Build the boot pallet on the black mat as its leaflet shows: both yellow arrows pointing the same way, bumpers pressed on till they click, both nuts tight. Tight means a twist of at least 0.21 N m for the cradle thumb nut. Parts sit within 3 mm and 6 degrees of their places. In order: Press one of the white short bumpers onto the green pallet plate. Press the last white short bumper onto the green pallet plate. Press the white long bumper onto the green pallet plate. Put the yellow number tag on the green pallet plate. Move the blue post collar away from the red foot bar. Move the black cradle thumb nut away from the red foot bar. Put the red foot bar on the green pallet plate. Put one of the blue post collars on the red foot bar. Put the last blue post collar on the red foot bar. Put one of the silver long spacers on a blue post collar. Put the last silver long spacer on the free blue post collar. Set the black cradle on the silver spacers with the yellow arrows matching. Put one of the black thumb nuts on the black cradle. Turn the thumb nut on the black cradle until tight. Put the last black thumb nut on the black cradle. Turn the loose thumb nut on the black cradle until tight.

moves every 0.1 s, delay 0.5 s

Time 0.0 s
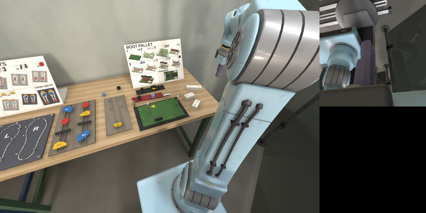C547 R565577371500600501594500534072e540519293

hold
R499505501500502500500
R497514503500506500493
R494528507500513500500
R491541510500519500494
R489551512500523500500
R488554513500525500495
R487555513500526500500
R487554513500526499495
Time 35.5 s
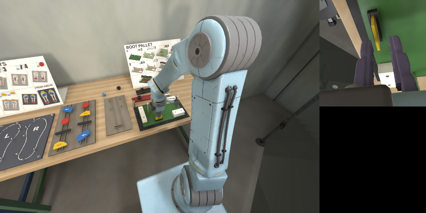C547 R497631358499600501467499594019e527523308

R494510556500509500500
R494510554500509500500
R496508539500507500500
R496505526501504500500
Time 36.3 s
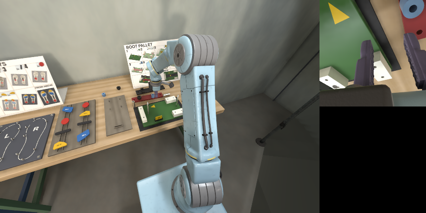C547 R492632398499600500489500599035e524537334

hold
hold
R495505502
R489511503
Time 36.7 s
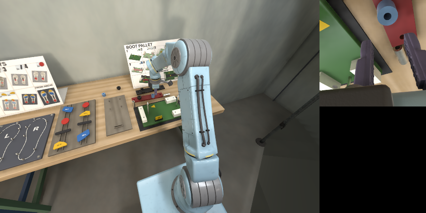C547 R492633403499600500492500600038e522542339

R488519504
R491522503
R495518503
R498511503
R500505502
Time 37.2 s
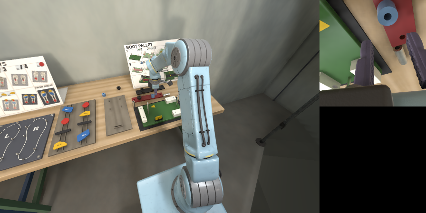C547 R491633404499600501492499600038e522542339

hold
hold
R501500500500500500462
hold
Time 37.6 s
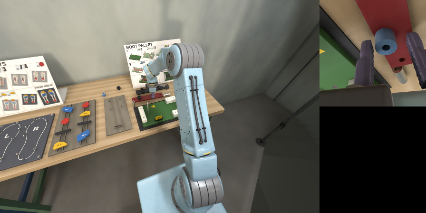C547 R487642405500600500492500600038e519547344

R500500500
hold
hold
hold
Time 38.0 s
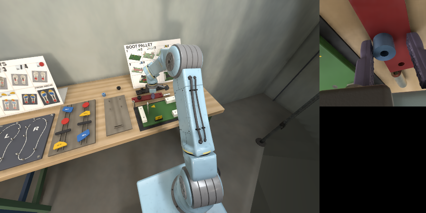C547 R487643405499600501492499600038e519547344

hold
hold
hold
hold
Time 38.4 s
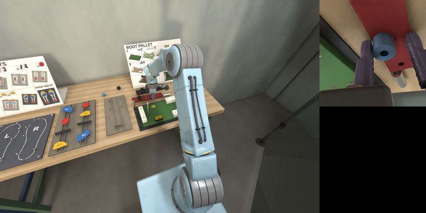C547 R487643405499600501492499600034e519547344

hold
hold
R501495500
R503490502
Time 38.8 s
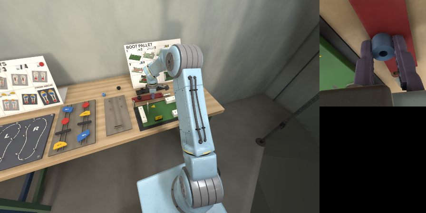C547 R487643405499600500492499600022e519547344

R511487510
R520487519
R530492528
R537497534
R541501538
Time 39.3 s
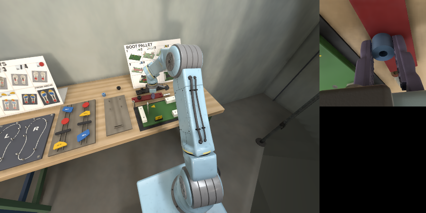C547 R487642405499600500492499600022e519547344

R540502537
R532508530
R524515522
R513518512
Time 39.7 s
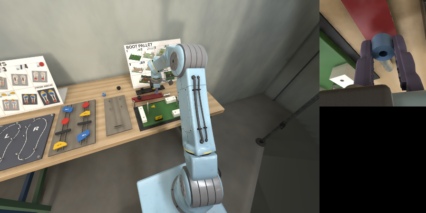C547 R495637413499600501492499600022e523548346

R504517504
R500511500
R500505500
R500502500
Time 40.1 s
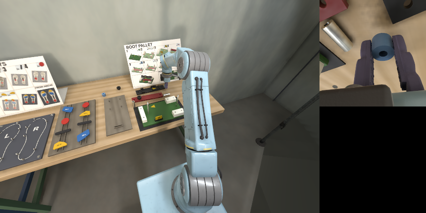C547 R511638428499600500492500600022e530558354

hold
hold
R500501500500500500514
R500501500500500500510
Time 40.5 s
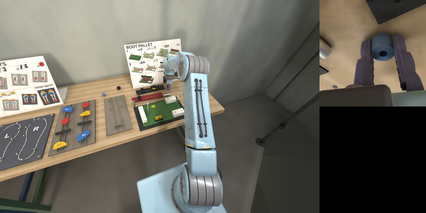C547 R515645431499600501492499600022e532562358

hold
hold
R500499499
R500497498
R498490497
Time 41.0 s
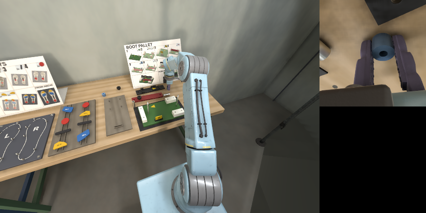C547 R515645432499600501492499600026e532562358

R495480495
R486473489500500500503
R473474481
R461480473
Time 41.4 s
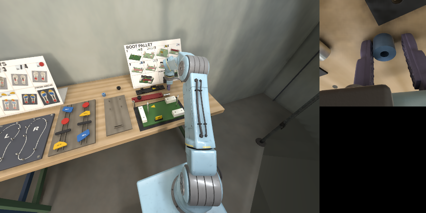C547 R515645431499600501492499600032e532562358

R455490468
R452497466500500500503
R451500466
R450500465
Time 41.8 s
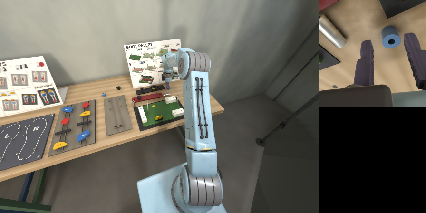C547 R511637428499600501492499600035e531557354

R452500466
R459500471499500500503
R470500479
R482500488
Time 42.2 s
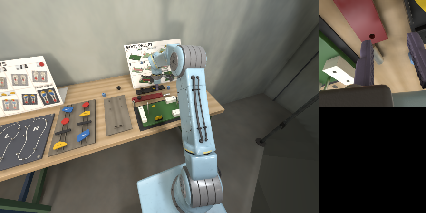C547 R491633413499600501492499600038e522548346

hold
R499500499
hold
hold
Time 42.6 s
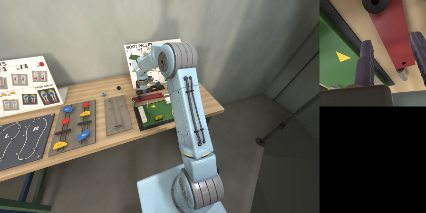C547 R472633400500600500492500600041e513544340

R495504501
R490509502
R488516503
R490520503
R495517503
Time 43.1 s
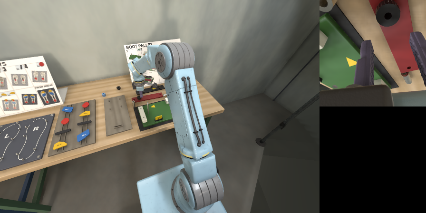C547 R469633398499600500492500600041e510544338

R498511502
hold
R500501500
R500500500501500500460
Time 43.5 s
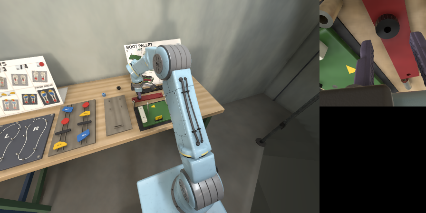C547 R466637398499600500492500600041e508546341

hold
R500500500500500500500
hold
hold
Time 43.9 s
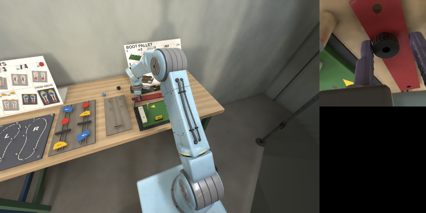C547 R464642399499600500492500600041e506549343

hold
hold
hold
R499495501
